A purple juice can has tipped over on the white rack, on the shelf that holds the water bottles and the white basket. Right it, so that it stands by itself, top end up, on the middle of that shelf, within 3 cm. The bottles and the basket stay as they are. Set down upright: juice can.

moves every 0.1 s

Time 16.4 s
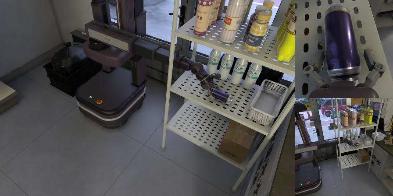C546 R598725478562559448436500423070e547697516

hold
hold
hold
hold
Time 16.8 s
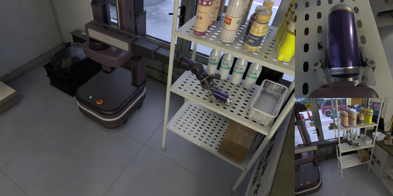C546 R598726478562559449436500423053e547697516

hold
hold
hold
R500499499
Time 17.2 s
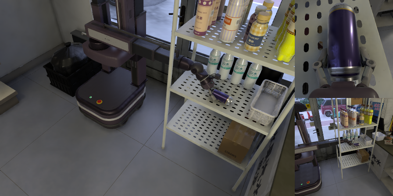C546 R598726478562559449436501423052e547697516

R500493499e501493500
R500485500e501485501
R500477500e500480502
R499471500e498478503
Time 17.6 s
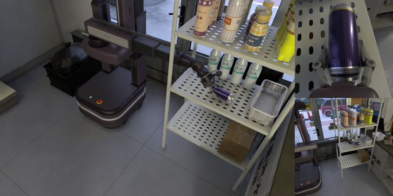C546 R599719478562559449436500423052e547691516

R499470500e498478503
R499471501500500501500e499478502
R500473500e500478501
R500474500e500478500
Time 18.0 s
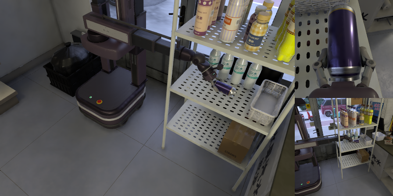C546 R598708478563558448436500423052e547681517

R500475500e500478500
R500479500e501478499
R500487500e501485499
hold
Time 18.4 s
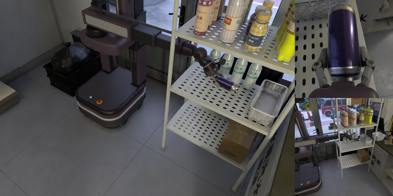C546 R598701478562560449436500423052e547672516

R499500500
hold
hold
hold
R501500501504504496500
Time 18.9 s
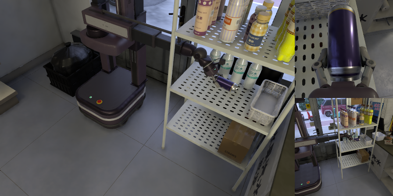C546 R598701478562560449436500423052e547672516

R502500502509507493500
R503501503511509492500
R503502504512509492500
R503502504513510492500
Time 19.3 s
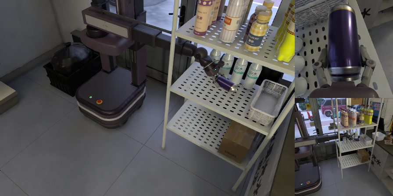C546 R600702479562561451428518433052e548672517

R503502503513510491500
R503502503513510492500
R503502503513510492500
R503502503513510492500
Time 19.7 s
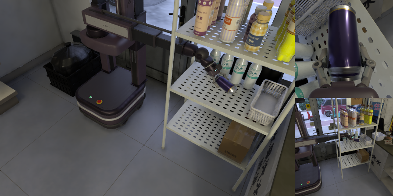C546 R601703481562563453423537448052e549672516

R503502503513510493500
R503502504513511493500
R503502504513511493500
R503502503514510492500
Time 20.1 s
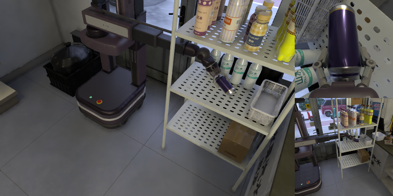C546 R602705482561566457421555473052e551672516

R503501503513510492500
R503501503513510493500
R504501504513510493500
R504500503513510492500
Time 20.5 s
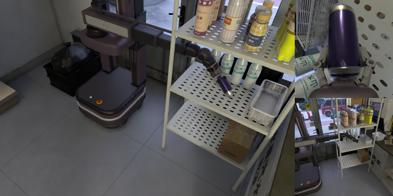C546 R604705484562568461426567498052e552672515

R503500504513510492500
R503500504513511493500
R504500504513511492500
R504499504513510492500
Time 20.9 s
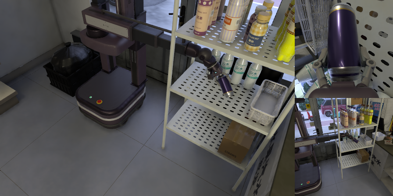C546 R606706486564568465435573523052e553672515

R503498503513510492500
R503498503513510492500
R504498503513510492500
R504498503513510493500
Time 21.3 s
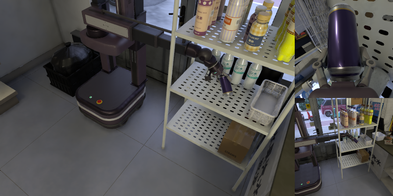C546 R608705487567567469449572547052e553672515

R504498504513510493500
R503498504513510493500
R503498503514510493500
R503498503514510493500
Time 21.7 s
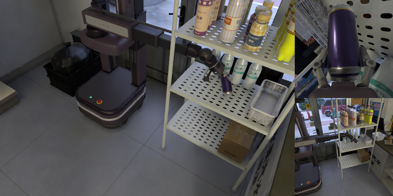C546 R609705488569567472463566565052e554672515

R503498503514510494500
R503499503514510494500
R504499503514510494500
R504500503514510495500
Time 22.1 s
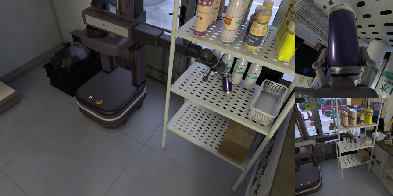C546 R611705490571566476482550584052e555672514

R503500503515510496500
R502501503515510497500
R503502503515510498500
R503503504515510499500
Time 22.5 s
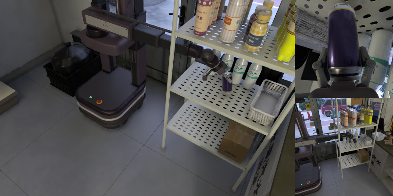C546 R612705491571567480496533594052e556672514

R502504504515510500500
R502505504516510501500
R502505504515510502500
R501505503512508502500
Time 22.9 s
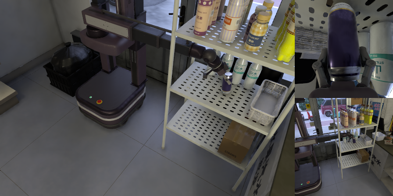C546 R613708493567572486512508599052e559672513

R500504502508505502500
R500503501505503501500
R500500501502501501500
hold
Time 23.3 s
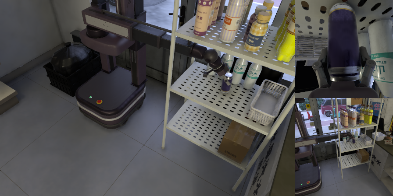C546 R614709494565575489518500598052e560672512

hold
R500500499
R501502499500500501500
R502504499501500503500
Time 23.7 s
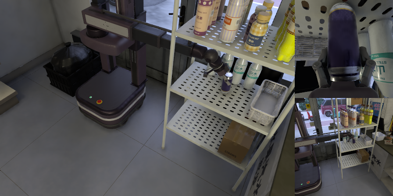C546 R614709494564576489517500598052e561672512

R502504500501500504500
R499499500500500499500
hold
hold
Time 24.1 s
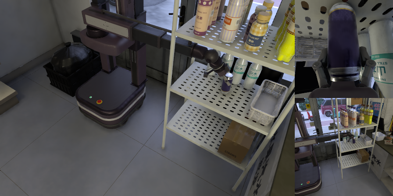C546 R614709493564576489518499598052e561672512

hold
hold
hold
R499499500500500500518
hold
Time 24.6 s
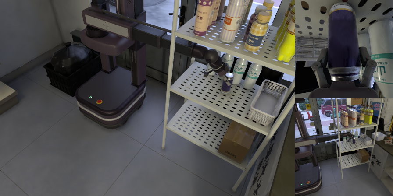C546 R614709494564576489518500598057e561672512

R499499500499500499500
R499499500
R495499501
R489498502500500499500
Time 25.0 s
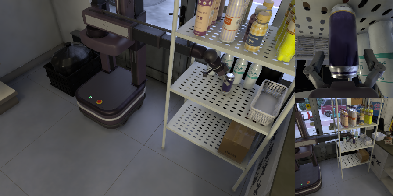C546 R612709494565575488518500598070e560672512

R475494506500500495500
R462490511499500492500
R456485519498500489500
R458483525497500487500
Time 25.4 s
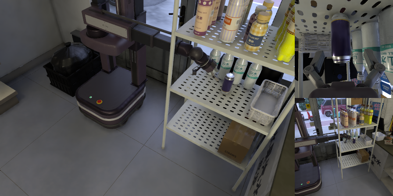C546 R597704500575565487517500598070e542672518

R464484525497500489500
R477490517498500493500
R492496507
hold
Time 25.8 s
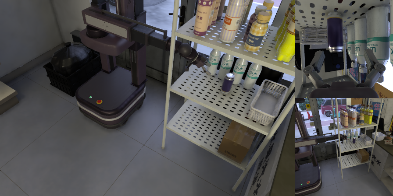C546 R588701506580558485518500598070e528672526

R501500499
hold
hold
hold
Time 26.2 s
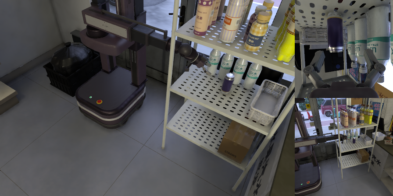C546 R588701505580558486518500598070e528672526

hold
hold
hold
hold
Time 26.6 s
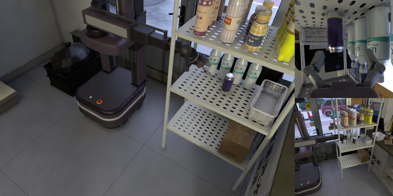C546 R588701505580558486518500598070e528672526

done
